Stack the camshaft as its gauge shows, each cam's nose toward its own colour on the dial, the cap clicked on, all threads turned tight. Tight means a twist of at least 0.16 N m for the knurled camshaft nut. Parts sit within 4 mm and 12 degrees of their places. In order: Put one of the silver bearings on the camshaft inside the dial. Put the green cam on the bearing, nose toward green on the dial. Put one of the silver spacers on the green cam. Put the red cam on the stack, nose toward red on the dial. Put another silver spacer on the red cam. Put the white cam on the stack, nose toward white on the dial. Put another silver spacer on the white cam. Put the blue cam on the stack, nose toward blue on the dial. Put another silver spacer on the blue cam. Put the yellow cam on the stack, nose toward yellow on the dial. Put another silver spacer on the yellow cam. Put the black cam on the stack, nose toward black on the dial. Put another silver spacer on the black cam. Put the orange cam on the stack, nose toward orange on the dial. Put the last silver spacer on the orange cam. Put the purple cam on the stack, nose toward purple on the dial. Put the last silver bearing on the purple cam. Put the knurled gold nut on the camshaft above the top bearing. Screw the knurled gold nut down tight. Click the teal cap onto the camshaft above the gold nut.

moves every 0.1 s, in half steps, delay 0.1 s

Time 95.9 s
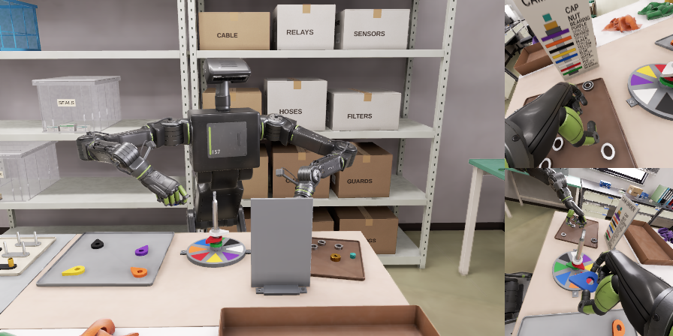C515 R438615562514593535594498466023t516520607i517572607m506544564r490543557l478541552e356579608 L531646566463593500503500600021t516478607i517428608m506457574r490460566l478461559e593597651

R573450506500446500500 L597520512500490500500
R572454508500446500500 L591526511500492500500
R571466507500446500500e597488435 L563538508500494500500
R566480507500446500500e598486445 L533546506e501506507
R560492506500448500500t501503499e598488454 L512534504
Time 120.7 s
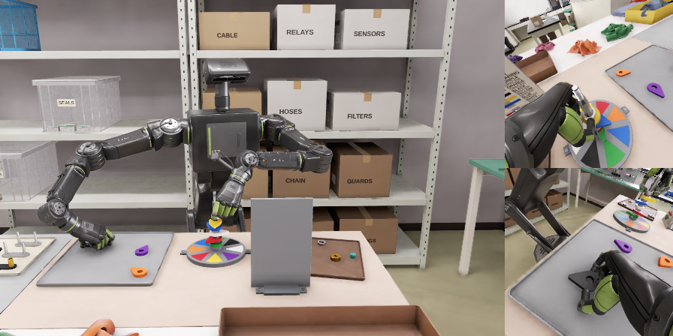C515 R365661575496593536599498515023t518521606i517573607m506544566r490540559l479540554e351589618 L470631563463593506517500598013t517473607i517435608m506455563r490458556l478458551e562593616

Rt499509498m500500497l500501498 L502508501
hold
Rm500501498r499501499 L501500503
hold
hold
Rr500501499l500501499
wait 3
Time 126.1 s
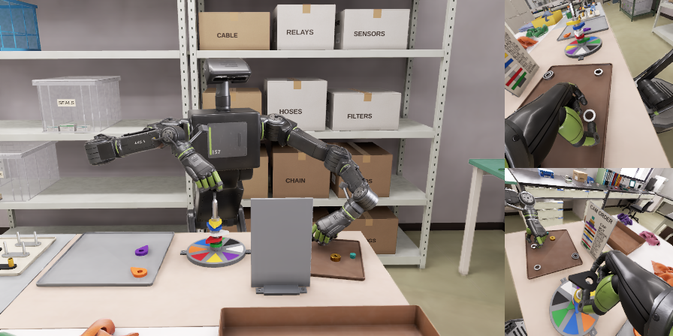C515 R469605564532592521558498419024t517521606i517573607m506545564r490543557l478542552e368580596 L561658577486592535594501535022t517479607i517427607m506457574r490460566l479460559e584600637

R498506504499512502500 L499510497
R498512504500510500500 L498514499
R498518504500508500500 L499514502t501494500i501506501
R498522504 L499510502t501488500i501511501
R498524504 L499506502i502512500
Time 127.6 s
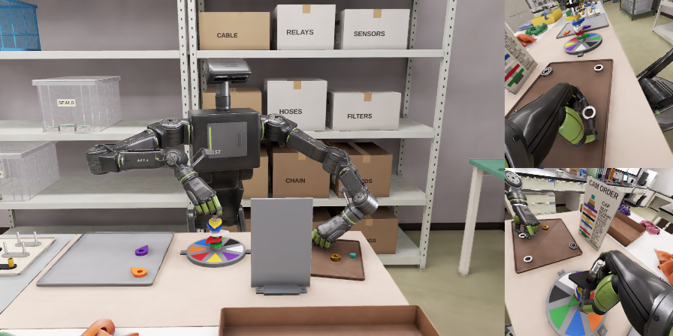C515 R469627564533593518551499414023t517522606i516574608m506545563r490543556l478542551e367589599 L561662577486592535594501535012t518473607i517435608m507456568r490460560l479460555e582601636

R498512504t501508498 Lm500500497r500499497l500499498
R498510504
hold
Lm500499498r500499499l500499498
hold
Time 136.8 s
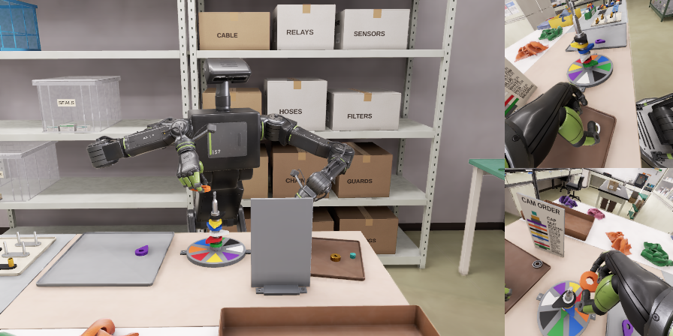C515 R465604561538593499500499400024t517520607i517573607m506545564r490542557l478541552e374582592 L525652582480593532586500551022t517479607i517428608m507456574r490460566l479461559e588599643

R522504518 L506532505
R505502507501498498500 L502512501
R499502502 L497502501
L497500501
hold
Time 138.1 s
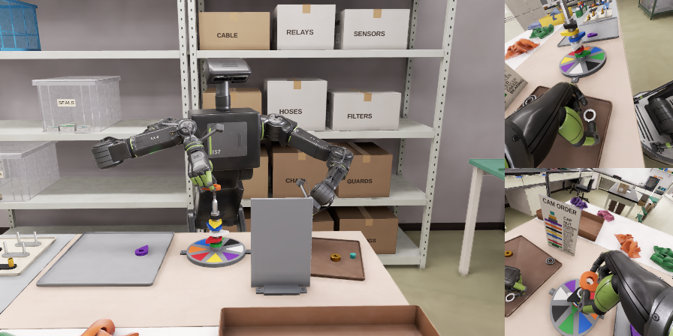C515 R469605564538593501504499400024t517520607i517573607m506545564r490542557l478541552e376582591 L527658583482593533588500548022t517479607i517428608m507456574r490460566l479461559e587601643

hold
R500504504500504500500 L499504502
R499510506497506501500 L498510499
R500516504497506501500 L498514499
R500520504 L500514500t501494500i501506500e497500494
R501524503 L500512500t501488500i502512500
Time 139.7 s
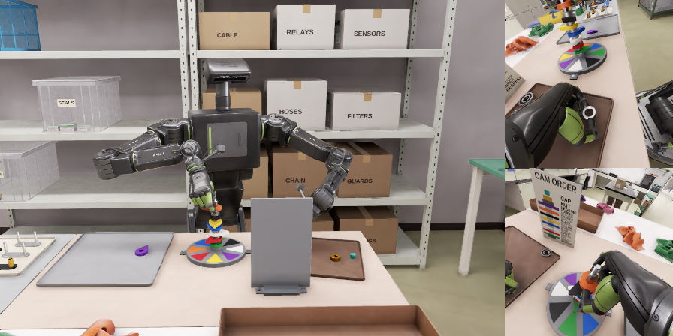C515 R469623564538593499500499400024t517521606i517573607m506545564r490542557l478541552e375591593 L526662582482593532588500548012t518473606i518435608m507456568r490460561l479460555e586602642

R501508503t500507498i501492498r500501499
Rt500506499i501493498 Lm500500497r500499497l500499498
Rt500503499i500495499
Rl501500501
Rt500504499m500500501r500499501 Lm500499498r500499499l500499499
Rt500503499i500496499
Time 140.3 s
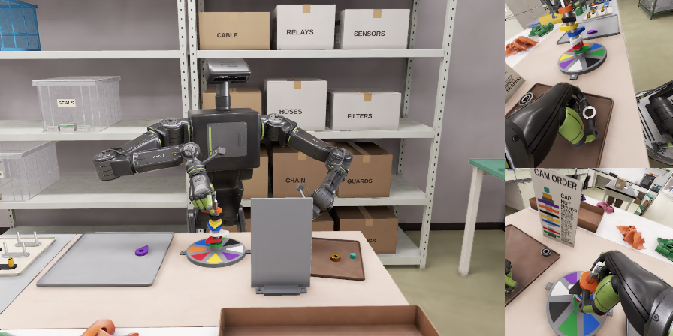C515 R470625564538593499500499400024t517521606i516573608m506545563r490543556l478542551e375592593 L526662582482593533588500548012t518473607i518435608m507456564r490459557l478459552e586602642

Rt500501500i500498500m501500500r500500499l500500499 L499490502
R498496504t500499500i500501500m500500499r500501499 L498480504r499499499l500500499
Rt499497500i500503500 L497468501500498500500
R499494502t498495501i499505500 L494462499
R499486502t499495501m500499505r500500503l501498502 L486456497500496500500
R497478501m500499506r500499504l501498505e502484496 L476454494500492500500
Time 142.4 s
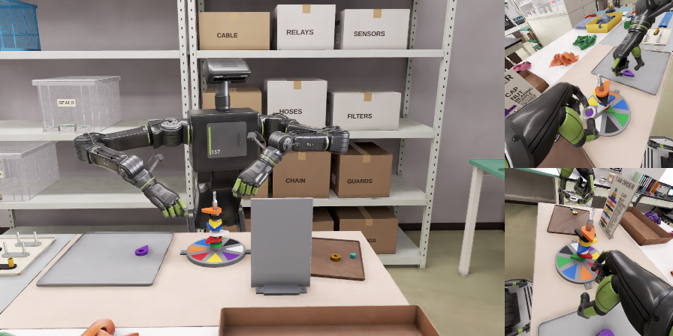C515 R434631573521593531584499446032t516515607i516579608m506543574r490541566l479539560e348582621 L490612569469593521556500583013t518473607i518435608m507455563r490458556l478458551e579577626

R433540486498448499500 L446466483500480500500e458464467
R428546474500456500500 L441478483500480500500e456466468
R429548468500464500500 L443486484500482500500
R432552465499470502500 L453494487500484500500
R441552467499474502500 L464498491497488501500
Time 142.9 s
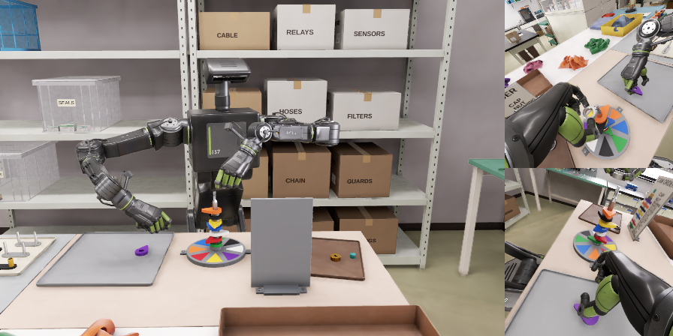C515 R416643568508593537599497486032t516515607i516579608m506543574r490541566l479539560e352587615 L475604564466593515540500592013t518473607i518435608m507455563r490458556l478458551e567569617

R461554480499482502500 L479502496
R482550491e519516481 L493502501500498500500
R495532497499498502500 L503502504
R500512500 L503500504
hold
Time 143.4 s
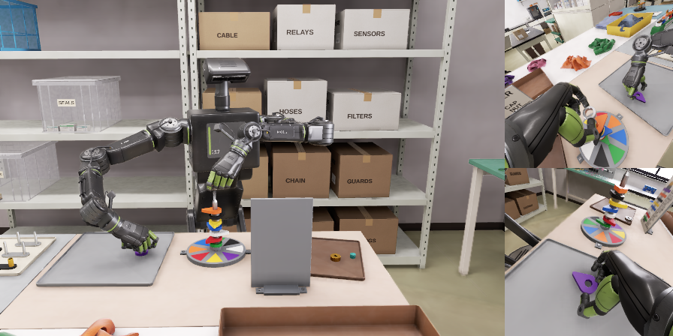C515 R406657562502593537600498499032t516515607i516579608m506543574r490541566l479539560e358593609 L469605562465593512535500594013t518473607i518435608m507455563r490458556l478458551e563568615

hold
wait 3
R504496502 L504498505
hold
hold
hold
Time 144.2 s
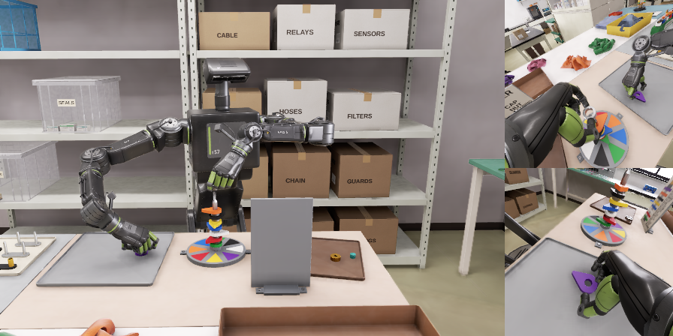C515 R407657562502593537600498499032t516515607i516579608m506543574r490541566l479539560e358593609 L470605562465593512535501594013t518473607i518435608m507455563r490458556l478458551e563568615

R504504502 L503504504
R504510502 L504512505
R504514502 L505520503
R501514503t501505499i501494499 L504524502
R501510503t501512499i501488499 L501526503t501493497r500499500
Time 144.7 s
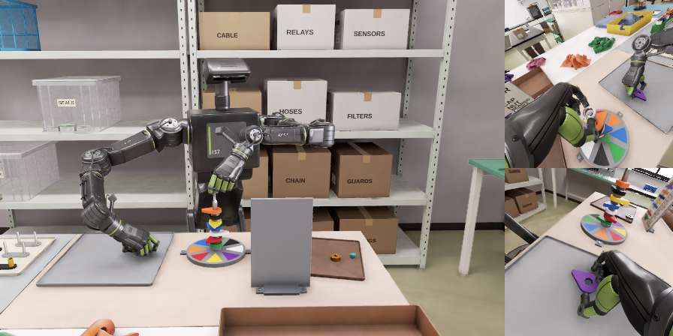C515 R407660562502593537600498499032t516515607i516579608m506543574r490541566l479539560e359594608 L470609562465593512535500594013t518473607i518435608m507455563r490458556l478458551e564570615

R501506503 L501526503
Rt500504500i500500499 L501526503
Rt499501499i500498498m500500499l500500499 L501528503
Rt499504498i501494497m500500497r500500497l500500498 L501528503
Rt500506498i502490497l501500497 L501528503
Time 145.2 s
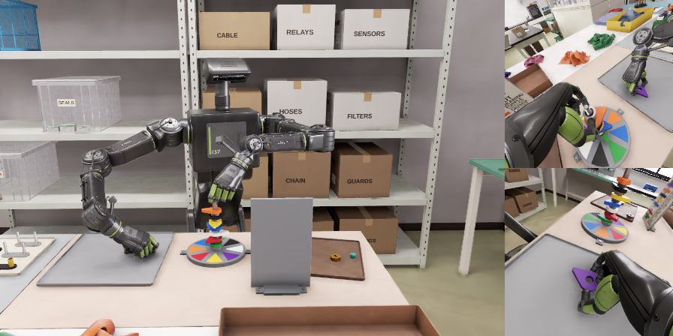C515 R407661562502593537600498499024t517520606i516574607m506543574r490541566l479539559e359595608 L470617562465593512535500594013t518473607i518435608m507455563r490457556l478458551e564574615

Ri501491498m500500497 L501524503
Rt500508499i502490498m500500497r500500497l501501497 L503520504e498504499
Ri501491498m500500497 L501512503e498500499
Rm500500497r500500497l501500498 L501506503
Ri501491497m500500497r500500497l500500498 L501504503
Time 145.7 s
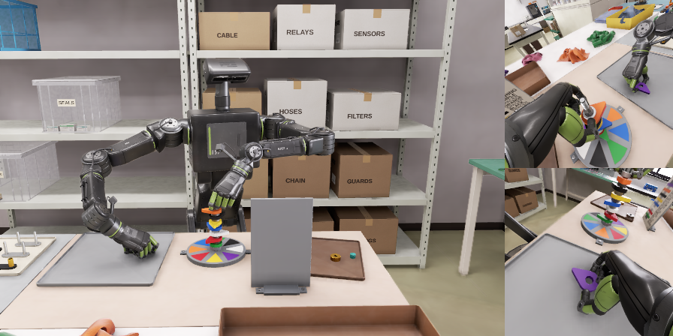C515 R407661562502593537600498499023t517520606i517572607m506543568r490541561l479540555e359595608 L470623562465593512535501594013t518473607i518435608m507455563r490457556l478458551e564577615

hold
Rm500500497r499501497l500500498
hold
R501500503m500500497l500501498 Lt501494498i501507497
R501490503 L501498503t500498499i500503499
R503476504m500501498r500501499 Lt500501500i500499500
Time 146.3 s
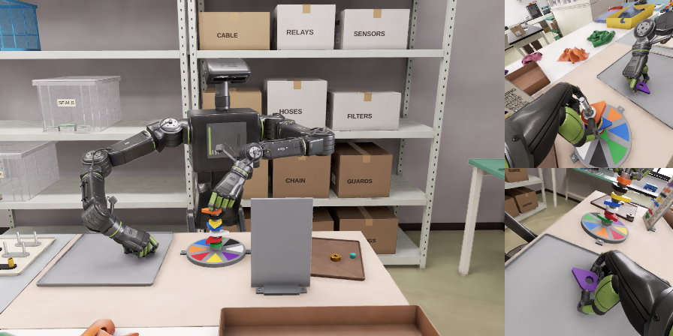C515 R407661562502593537600498499023t517520607i517572607m506543564r490541557l479540552e359595608 L470623562465593512535501594013t518473607i518435608m507455563r490457556l478458551e564577615

R505458503498504499500t499507498i501492498l500501499 L501496503t500504501i500497500
R510448503500510500500t499504499i501495499m500501499r500501499 L503492504t499506500i500495500
R523442503500522500500i501496499m500501500r500501500l500501500 L503484504t498507501i499492500m500501505r500502503l500501504
R537438503500534500500t500503499m500500501 L504478502500498500500t499503499i499495499m500502507r500501503l500501503
R547432504500544500500 L514478503500486500500t499500499m500501509r500502507l501502506
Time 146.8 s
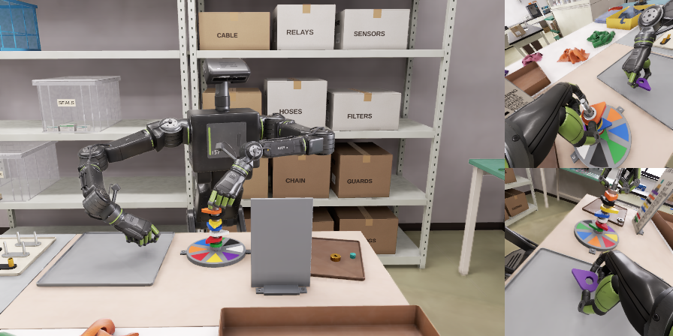C515 R411649562506593536599498487024t516520607i517572608m506545562r490542556l478541551e356591611 L470621562465593512535500594023t517480608i518428608m507456565r490458558l478459552e564577615

R552426504500550500500r500500501l501500501 L525480504500472500500r500500504l501500503
R556422504500554500500 L539484507500460500500m500499504r500500504l500500503
R556422504499556497500 L549490505500450500500t499505501i499494501r500500502l500500502
R556422504499556497500t500504499m500500501 L556506495500444500500t499506501r500500502
R556422504500554500500t500503499 L558520483500442500500i499495500e507506504
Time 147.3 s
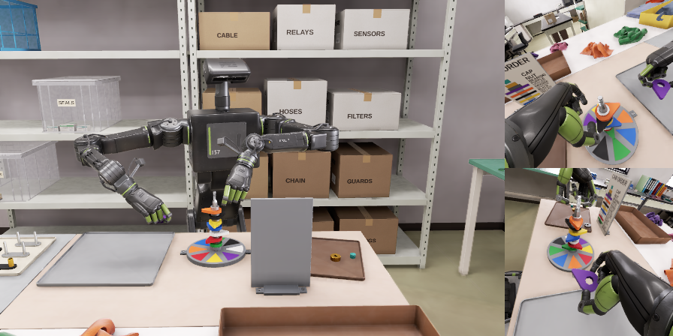C515 R426627563524593528579498439024t516520607i517573608m506544564r490542557l479541552e348581621 L481618562463593498496500600028t516483607i516423608m507456574r490459564l478460558e569574618

R556422504500554500500t500504499i500494498r500500499 L563538470500444500500r500500502l501500501e504512502
R556422504501556498500t501505499m500500499l500500499e501480494 L565548457498446499500r500501501
R556426504501556498500t501506498i501493497r500501499 L567554453501448498500r500501501
R556430504501554498500t501507498i501492497 L564552454500448500500l500501501
R555448506503554499500t500508498i501491497 L566554455498448499500
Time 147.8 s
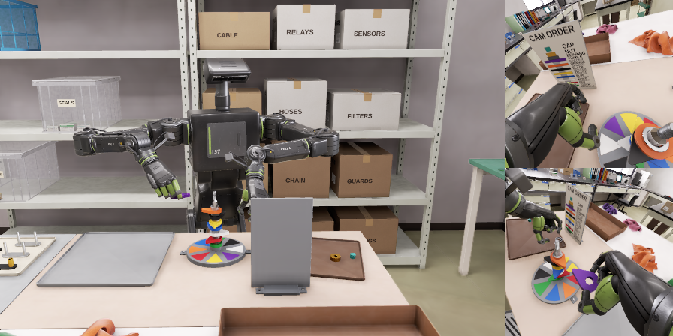C515 R440610563534593515545498411023t517520607i517572607m506544563r490543556l478541551e348577620 L497629552468593482453500588031t516485607i516421608m507456574r490460566l479460559e568578618

R555464506502556501500m500501499 L567554453498448499500
R558482505500556500500 L567554453500448500500
R559492503500556500500 L564554454500448500500e467528485
R556496504501554498500 L560554457498450499500
R556498504501554498500e599496418 L553554462499456497500
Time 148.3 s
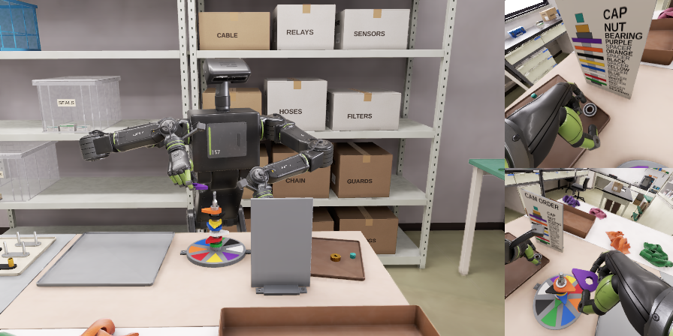C515 R455604563537593498496499400024t516520607i517572607m506545562r490543556l478541551e361577602 L515645538480593469417501556031t516485607i516421608m507456574r490460566l478461560e563588616

R555498506500554500500e612486423 L535554475500472500500
R554500508500552500500e611480433 L519550490500486500500
R546500508498542499500e593468456 L507534499
R533500506497532501500e571466471 L501512503
R514500503499518502500e540476487 L498500504498500499500
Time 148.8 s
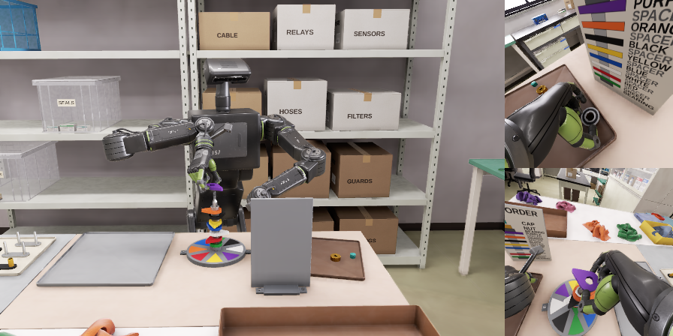C515 R468604564534592481454499411024t516520607i517572607m506545562r490543556l478541551e388573584 L522657534487593467408501539031t516485607i516421608m507456574r490460566l478461560e556595614

R504502502t501506498i501494498e513482497
R499504502t501503499i501496499e499486502 L499500502
R499500502m500499501e496486503
Rl500500501
Rm500499502r500499501
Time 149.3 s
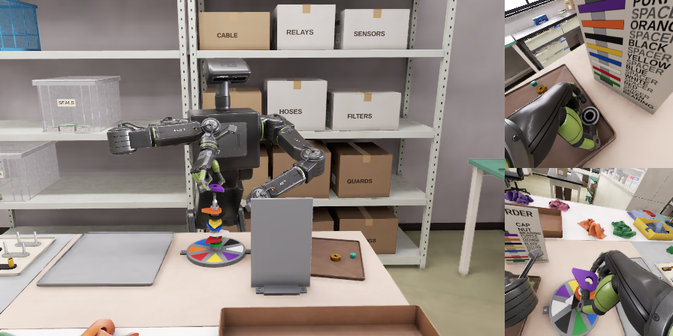C515 R469605564532593480450498414024t517520607i517572608m506545563r490543556l478541551e392568583 L521658534487593466408502539031t516485607i516421608m507456574r490460566l478461560e555595614

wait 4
L501498503
R501500503
hold
hold
hold
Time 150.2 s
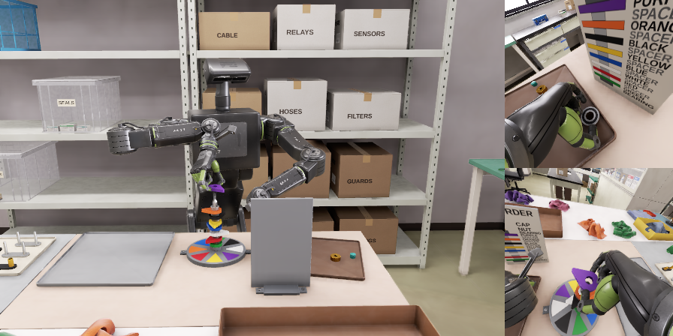C515 R469605564532593480450499414024t517520607i517572608m506544564r490542557l478541552e392568583 L522657534487593466408502539031t516485607i516421608m507456574r490460566l478461560e556595614

R500502504500502500500 L501504503
R500508504500504500500e503494499 L501512503
R500516504500504500500e504490500 L499516502
R501518503e500494500 L499516502t501496499i501506500
R501520503e498504499 L500512504t501488499i501512500
R501522503e503508499 L501506503
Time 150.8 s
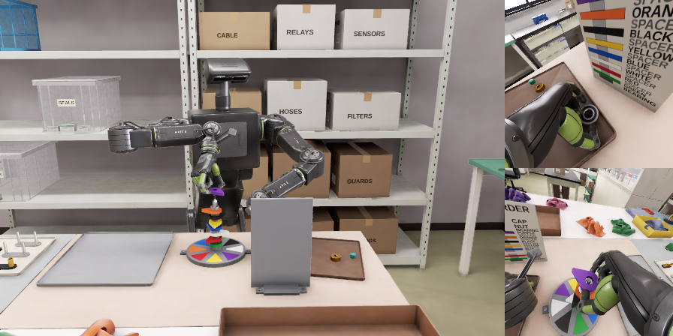C515 R469609564532593479448499415024t517520607i517572608m506544564r490542557l478541552e393567583 L522661534487593466408502539028t516483607i516424608m507456574r490460566l478461560e555597614

R501524503 Lt500499500i500500499
R501524503 Lt500498499i501503498m500500499r500500499l501499499
R501526503 L501502503t500494498i501506497m500500497r500500497l501499497
R501524503 Lt500492498i501508498
R501520503 Lt500492498i501509498m500500497r500500497l501500497
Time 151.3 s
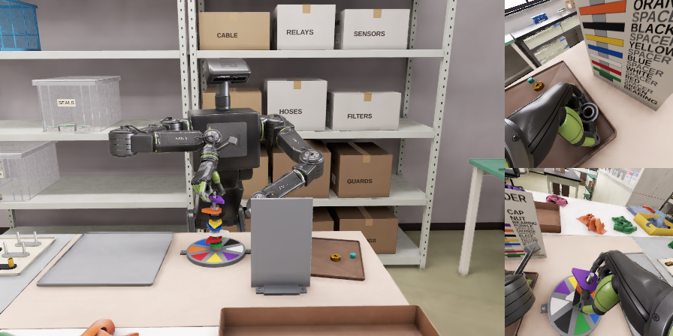C515 R469616564532593479448499415024t517520607i517572608m506544564r490542557l478541552e393570582 L522662534487593466408502539023t517480606i517427607m507456573r490460565l479461558e555598614

R500518504t499504499i500494499 Lt500491498m500500497r500500497l501500498
R503512504t499505498i500493498m500501499r499501499 Lm500500497l500500498
R503508504t500506499i501492498l500500499 Lm500500497r500500497l500500498
Rt500507498i501491497
Rm500500499r500500499 Lm500500497r500499497l500499498
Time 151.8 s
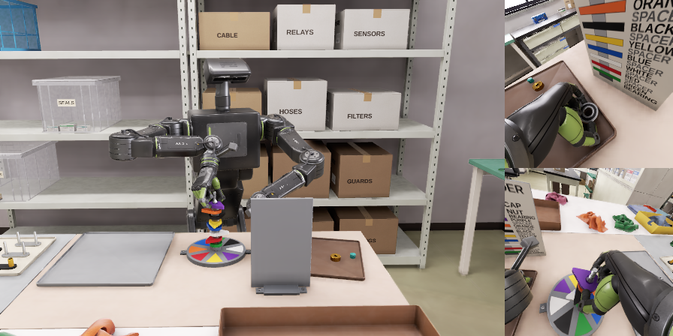C515 R469620564532593479447499415024t517521606i517573608m506545564r490543557l478541552e393572582 L522662534487593466408502539022t517479606i517428607m507456568r490460561l479460555e555598614

Rt500508498i501490497
hold
Rt500506499i501492498 L501498503m500499498r500499498l500499498
Rt500502500i500497500 L501490503
R500498504t500499500i500501500 L501478503
R500496504t499497500i500503500 L499466502499502502500m500500499r499499499
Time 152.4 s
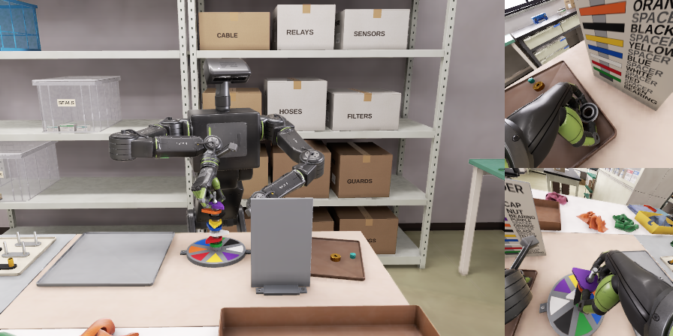C515 R469620564532592479448499415024t517521606i516573608m506545563r490543556l478541551e393572582 L522661534487593466408502539023t516479607i517428608m507455564r490458557l478459551e555598614

R501494503t498495501i500505500 L493462505499504502500
R501486503t499495501i499504500 L488456510500508500500
R497478505m500500501r500500501 L482452513500514500500
R481474515m500499505r500499502l500500501 L473448518500520500500e516468499
R463476519t499497505i499505508m500498507r500498506l501498505 L467448521500524500500
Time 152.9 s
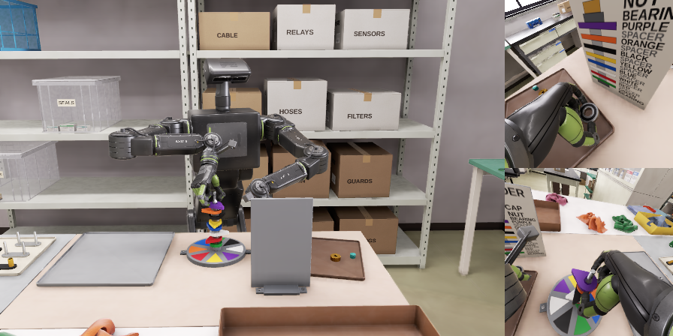C515 R468616565532593479448499415032t516515607i516579608m506545564r490543557l478541551e391571583 L517649536483593468413501549023t516479607i517428608m507455563r489458556l478459551e559591614

R446478499500496500500t499495507i499504507m500498508r500499504l501499504e436488528 L462444525500528500500
R440482469502492501500t499495507i499504507m500500506l501498506e419492539 L458440525500530500500
R450484436500490500500i500502502m500501504r500498503e428498539 L456438524500532500500
R464486414500488500500r500498504l501499504e445502532 L458442525500532500500
R470484406500486500500e457502527 L459440526500532500500
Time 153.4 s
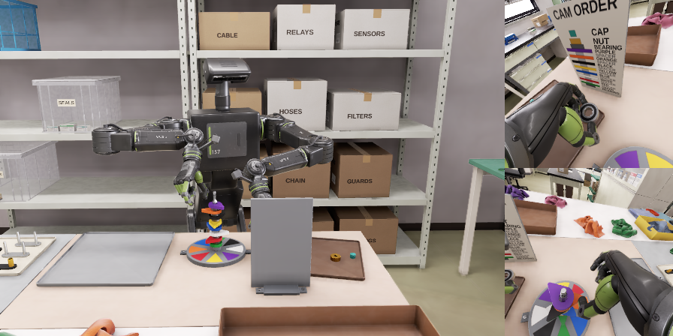C515 R455612557533593482453499412040t515509615i515584616m506544573r490540562l478539558e377569590 L506635542476593473427501569023t516479607i517428608m507455563r489458556l478459551e563584615

R466484408500482500500m500500501e464498526 L459440526500530500500
R453482422498470499500r500501501 L459440526499530502500
R439478439498460499500r500501501 L458438525499532502500
R428478478498452499500 L457438527502532501500
R426478513498446499500 L457438527502532501500
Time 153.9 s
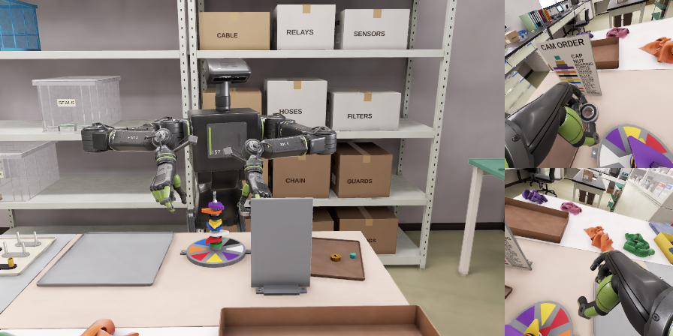C515 R443608536537593492478500402040t515509615i515585616m506544574r490540565l479539560e364570599 L495619548468593481450501587023t516479607i517428608m507455563r489458556l478459551e565576616

R426480538498442499500 L456442529500532500500
R430484552500442500500 L456448529500532500500e494468499
R434490554499444502500e459506571 L451456529500532500500
R441496548499450502500 L449468532500532500500
R460514533498464499500 L449478530499530502500
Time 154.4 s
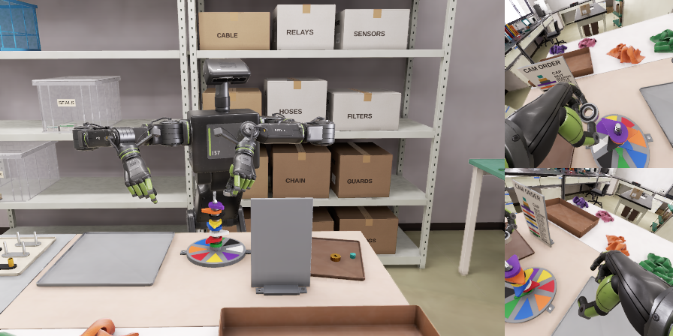C515 R423604547537592510529498404040t515509615i515585616m506544574r490540566l479539560e348573620 L481606556465593491478501598023t516479607i517428608m507455563r489458556l478459551e564568615

R481538519500480500500 L453494530502528501500
R494530508502492501500 L459494526499524502500
R500514504 L469498520499518502500
L485502512
L496502507
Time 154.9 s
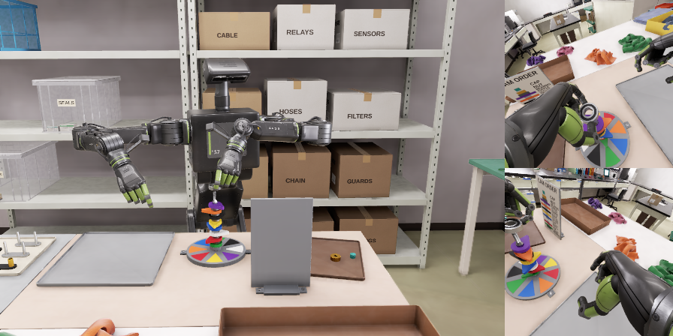C515 R419610551535592515541499409040t515509615i515585616m506544574r490540566l479539560e345574626 L470605562463593499500501600023t516479607i517428608m507455563r489458556l478459551e560568613

L500502504500500500500
hold
hold
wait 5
L504502502
L504510502
